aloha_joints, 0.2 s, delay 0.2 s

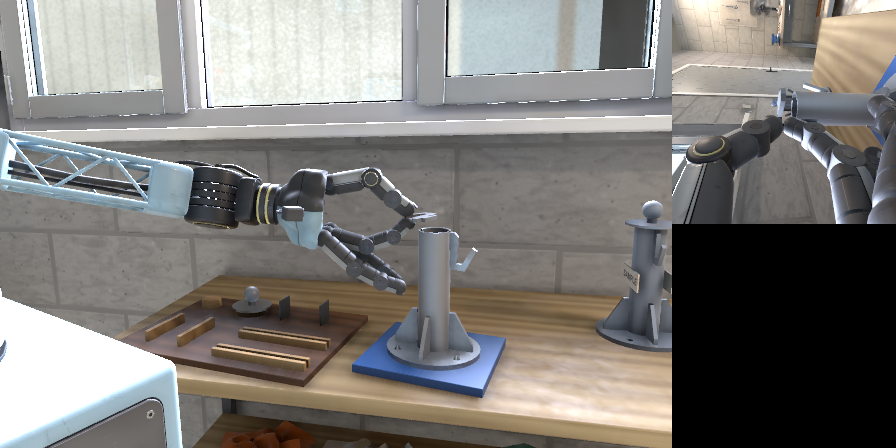R joints -84 87 -76 116 -10 31 -72, 683 45 213, 46 -88 -10, -6 8 -100, 0, tips 0 -13 175, 30 94 176, 0 9 178, -30 105 172. Torso joints 431. Camera 28 -321 340, 79 58 -18, 59 -81 -2
[-1.461, 1.512, -1.320, 2.025, -0.174, 0.544, -1.256, 0.00, 0.000, -0.013, 0.175, 0.030, 0.094, 0.176, 0.000, 0.009, 0.178, -0.030, 0.105, 0.172, 0.431]

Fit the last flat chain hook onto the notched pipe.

[-1.438, 1.323, -1.296, 2.050, -0.189, 0.495, -1.572, 0.00, 0.000, 0.005, 0.166, 0.030, 0.094, 0.176, 0.000, -0.021, 0.161, -0.030, 0.109, 0.170, 0.434]
